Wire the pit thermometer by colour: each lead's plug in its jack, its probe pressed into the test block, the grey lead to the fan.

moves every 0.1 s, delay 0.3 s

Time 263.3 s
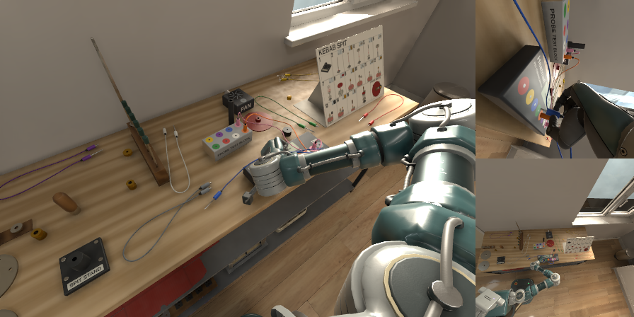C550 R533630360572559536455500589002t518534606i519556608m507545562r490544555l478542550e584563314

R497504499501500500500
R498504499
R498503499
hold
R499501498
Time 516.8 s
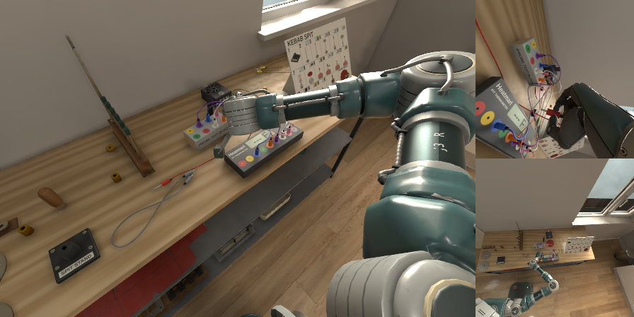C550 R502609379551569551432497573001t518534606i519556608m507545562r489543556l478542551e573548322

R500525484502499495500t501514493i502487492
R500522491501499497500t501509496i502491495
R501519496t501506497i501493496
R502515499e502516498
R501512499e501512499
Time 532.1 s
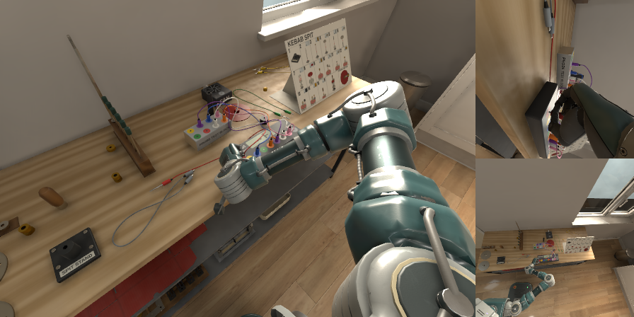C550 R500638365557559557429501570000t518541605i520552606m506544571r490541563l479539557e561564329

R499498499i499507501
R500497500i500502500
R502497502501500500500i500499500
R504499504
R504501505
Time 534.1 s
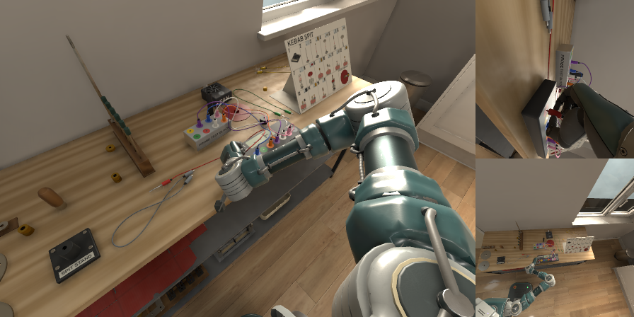C550 R501637366558558557429501571003t518534607i518560608m506544574r490540566l479539560e562564328

Rt503521485i505477484l501500497
Rt503523484i505477482m500500497r500500497
Rt503522485i505477484m500500497r500500497l501501497
Rt502518489i504480487m500500497r500500497
Rt503520487i505478485m500500497l500500498
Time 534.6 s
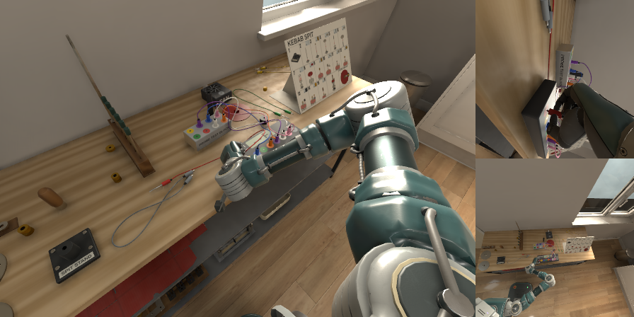C550 R501637366558558557430501571000t518536606i518558607m506544571r490540563l479539557e562564328

Rt503522485i506476482m500500497r500500497l500500498
Rt503523483i506475480m500500497l500500498
Rm500500497r500501497l500501498
R501500499500500501500m500500497l500501498
Rr500501498l500501498
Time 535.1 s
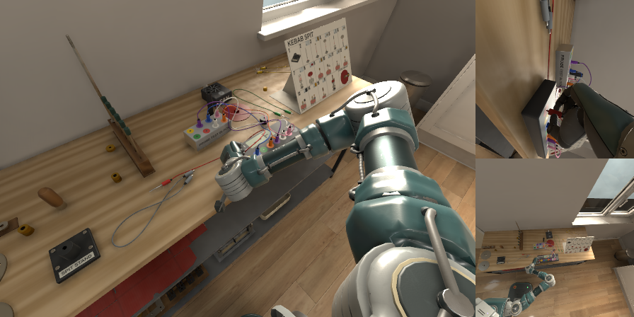C550 R501637366558558557429500571000t518536606i518558608m506544567r490540560l479540554e562564328

R501501499
R501503499500499500500
R501505499m500501499r499501499e500500500
R502507499e497499501
R501509499e497502501
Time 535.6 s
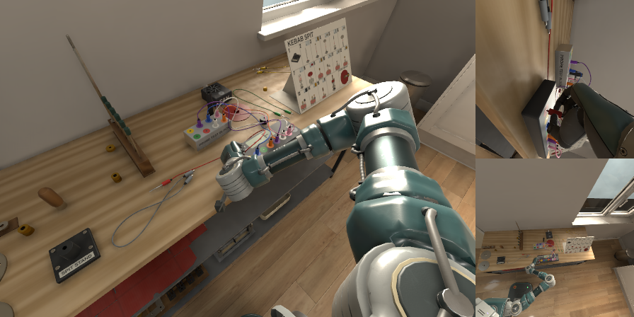C550 R501637366557559557429500571000t518536606i518558608m506544563r490541557l478541551e562564328

R501510498
R502511498
R502512498
R502512498i506476481r500501500
hold
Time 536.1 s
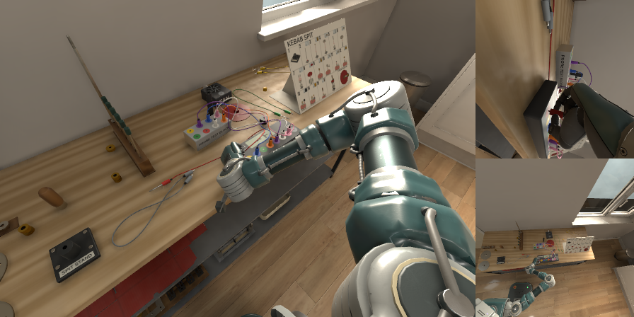C549 R501638367556559558429499570000t515537605i518558608m506545562r490542556l478541551e561564329

R502509498
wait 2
R501504499t503512493i503486492
R500500499t501500500i500499500
R500499499t500499500i500501500
Rt500498500i500502500
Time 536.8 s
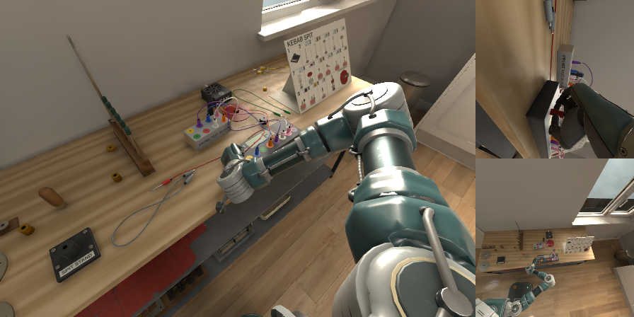C549 R501639367556559558429498570000t515537605i518558608m506545562r490543556l478541551e561564329

Rt499498500i500502500
Rt500497501i500502500
R500496499499500501500t500491502i499509500m500499504r500499502l500500502
R498492498498500503500t501490503m500498507r500498506l500499503
R496486497495501506500t501494501i499506500m500499508r500499505l501498506
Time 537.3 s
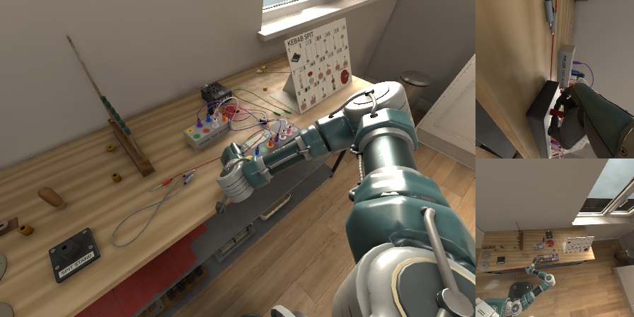C550 R501639366557559557429500570004t515534605i518561608m506545562r490543556l478541551e561564328

R494482496492502508500m500500507r500499503
R490478495490503510500t501501499m500500505r500500502l500500503
R486477494487503513500i500499500r500500502l500500502e512485495
R480476493484503516500r500500502
R474477492482503519500m500500501r500500502
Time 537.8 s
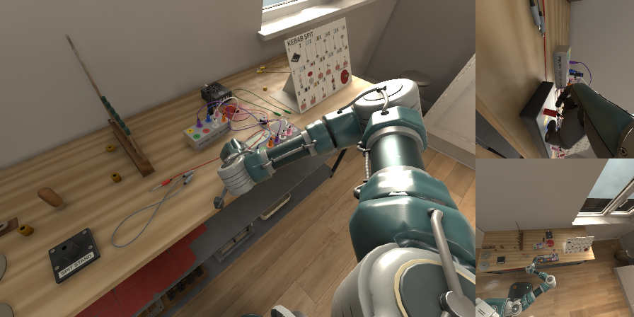C550 R500634365552568551430500572016t516525607i517569608m506544572r490541562l479539557e566560326

R469482491481504521500r500500502l501500501
R464487491480505523500
R459495490479505524500e496498503
R455503490479505525500r500499501l500500501
R454511491480505525500
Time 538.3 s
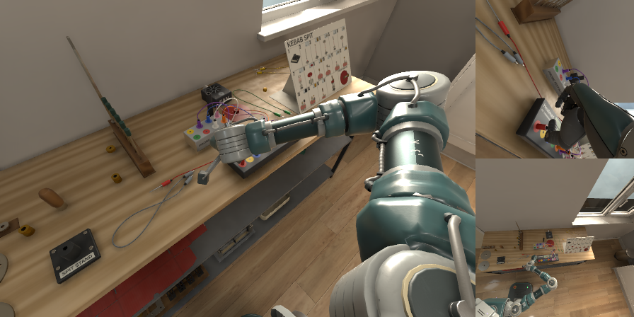C550 R489626362532590529434500575014t517526606i517568608m506543574r490541564l478539558e569556325

R455518491481505525500
R458524491483504523500
R463526492485504521500
R469525493487503518500
R474522494490503515500
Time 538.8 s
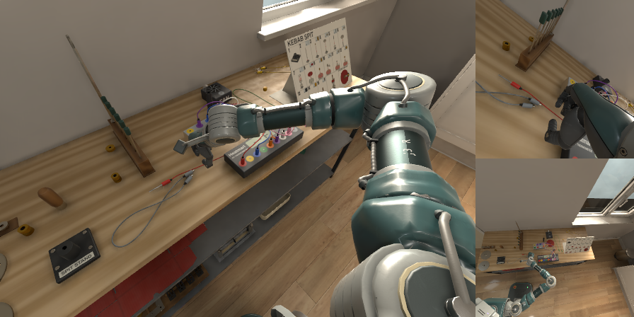C550 R465628356492599493440501580014t517526606i517568608m506543574r490540566l479539560e565559327

R479518495493502511500
R484515496495502509500e491512501
R490512497496501506500e495508500
R495509497e496506500
R498505498e498503500
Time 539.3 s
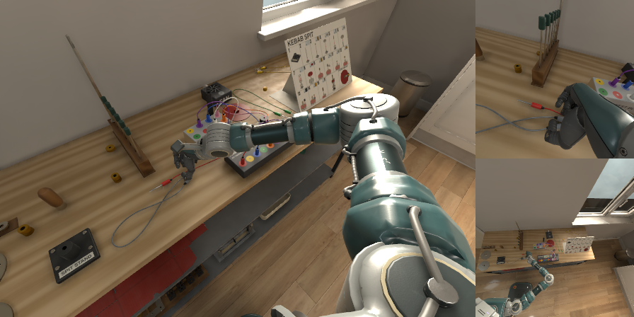C550 R448639353462588473445501583014t517526606i517568608m506543574r490540566l478539560e557571329

hold
hold
hold
R496500498
R492501497500499501500
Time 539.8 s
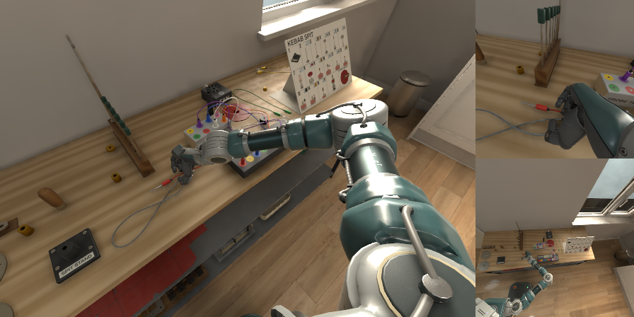C550 R446643352458586471445502584014t517526606i517568608m506543574r490540566l479539560e556573329

R484502496
R480504496501498501500
R480506496
R484508496501498501500
R490507497
R496505498
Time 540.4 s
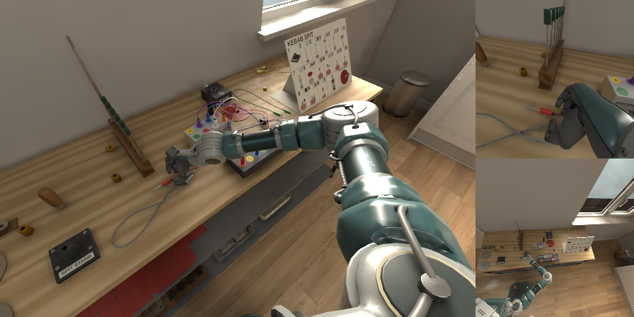C550 R440643351458586470444501583014t517526606i517568608m506543574r490540566l479539560e552574330

hold
hold
hold
R499501499
R499502499
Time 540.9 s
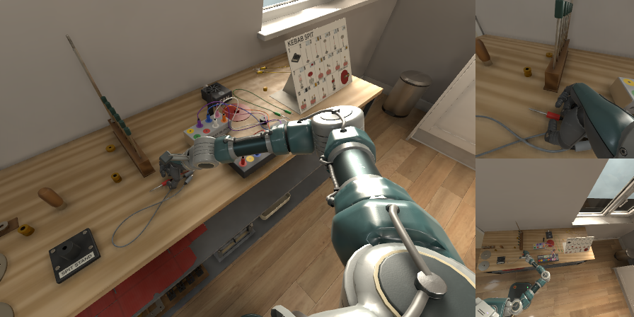C550 R436647351457585470442499582014t517526606i517568608m506543574r490540566l478539560e548577330

R500504499
R500505499
R500505498500500499500
R499505498
R500506499
R500506499
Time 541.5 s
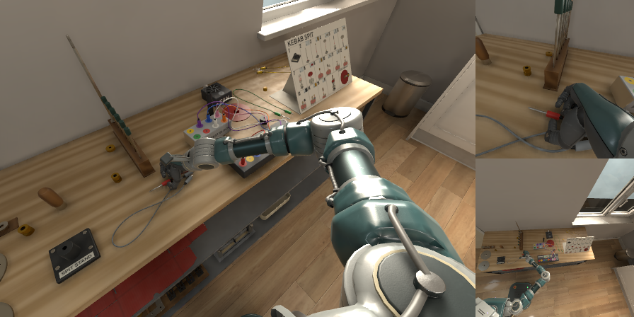C550 R436648351457585470442500582014t517526606i517568608m506543574r490540566l478539560e548578330

R500506499
R500499498
R500499498i500501500
hold
hold
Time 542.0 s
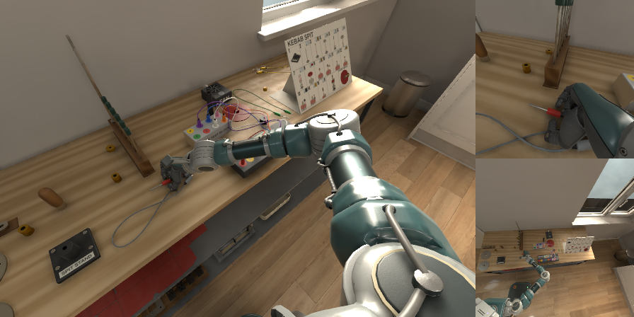C550 R436650351458586470442500582014t517526606i517567607m506543574r490540566l478539560e547579330

hold
hold
hold
R500500498
hold
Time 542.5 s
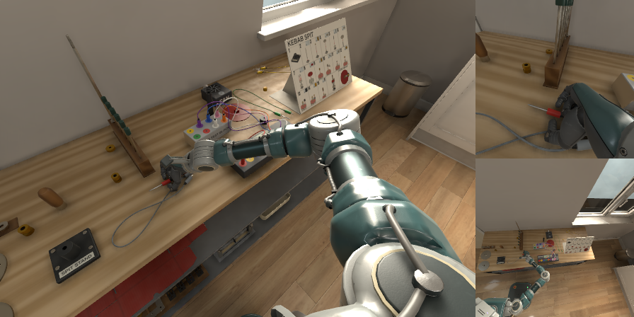C550 R436650351458586470442500582015t517526606i517568608m506543574r490540566l478539560e547579330

hold
hold
Rt500499501
Rt500502500i500497500
Rt500505500i500495500
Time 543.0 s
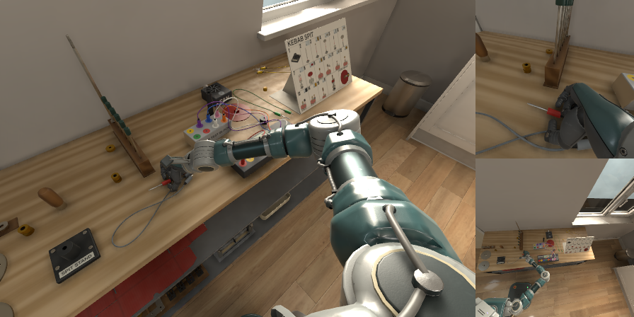C550 R436650351458586470442500582015t517526606i517568608m506543574r490540566l478539560e547579330

hold
Ri500495500
Rt500502500i500495500
Ri501495500
Rt500502500i501495500
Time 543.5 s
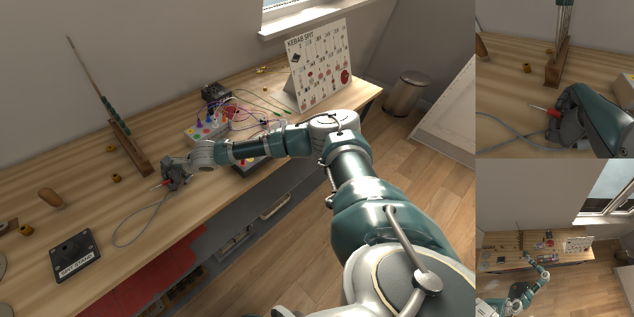C550 R436650351458586470442500582009t517530606i518564608m506543574r490540566l478539560e547579330

Rt500503500i501495500
R500500499t500504500i500495500
Rt500500499i500499500
R500501499t501506497i501493496m500500498r500500499l500500499
Rt501513494i502488493m500500497r500500497l501500497
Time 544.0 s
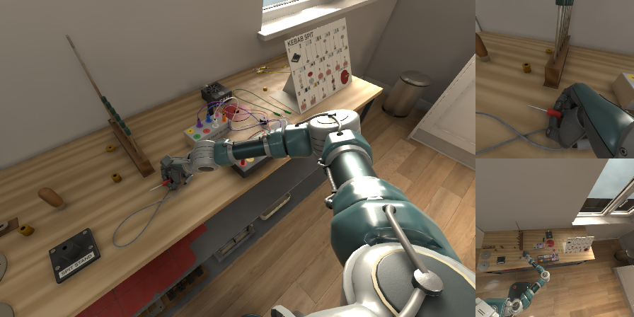C550 R436650351458586470442500582003t518532607i519558608m506543574r490540566l478539560e547579330

Rt502517492i503485491m500500497
Rm500500497r500500497
Rm500500497r500500497l501500498
Rm500500497l501500498
Ri503485491m500500497r500500497l500500498
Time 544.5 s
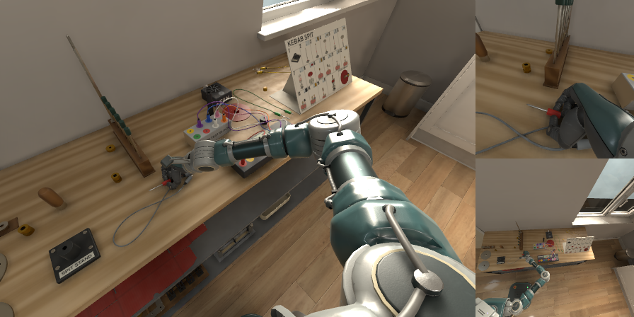C550 R436650351458586470442500582001t518534606i519556607m506543572r490540563l479539557e547579330

Rm500500497r500500497l500500498
R499498499501499499500
R500495499502498498500m500500497r500501497l500501498
R501489500503496496500t501514493i502486492m500500497l500501498
R503483502504495494500t501509496i502490495l500501498
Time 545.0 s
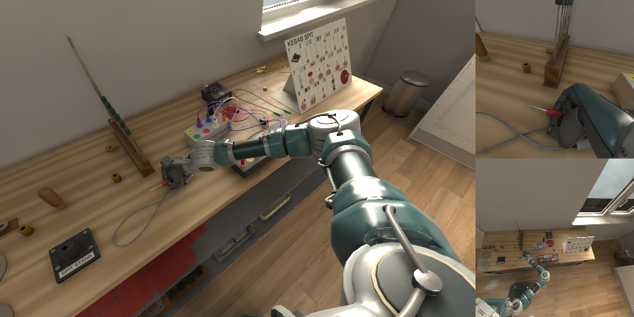C550 R436650351459586470442500582000t518535606i519556608m506543566r490540559l479539554e547579330

R505477504507493492500t501507497i501492496m500501498r500501499
R508472506509491490500l500501499
R511467509512489488500m500502499r500502499
R514462513514487486500t501508496i501491495m500501500e499461505
R517459516517485484500t501510495i502490494
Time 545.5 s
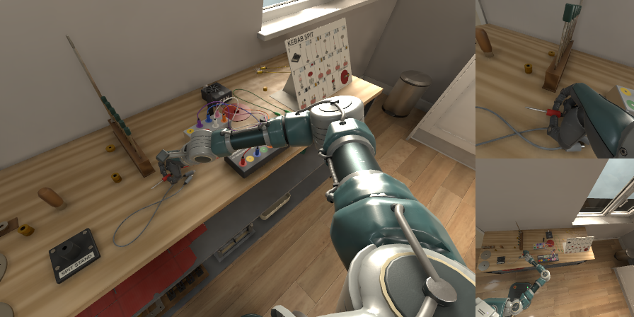C550 R439642353471593475434500575001t517534607i519556608m506544563r490541557l478541552e547570332

R521456520519484484500t501512494i502488493
R523457524522483484500t501511495i502489494
R525459528523482485500t501507497i499492496
R524464532524482486500
R523469536525482488500t503508496r499501500e513482495
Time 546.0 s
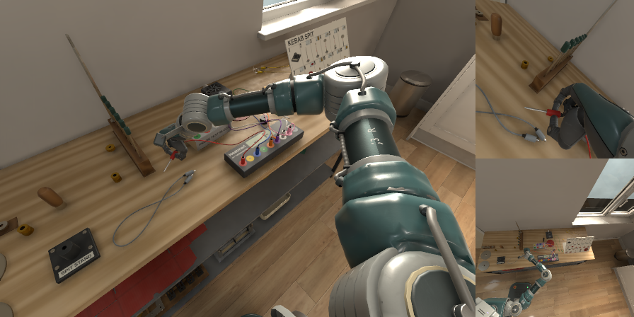C550 R448624362497600497419499559001t517534606i521556608m506545563r490543556l478541551e548554333

R521476539526483489500e513487495
R518481541526483491500e511493496
R515489540524484493500
R512495538521486495500t501509495i502492495
R509503534518488497500t501511494i502490494
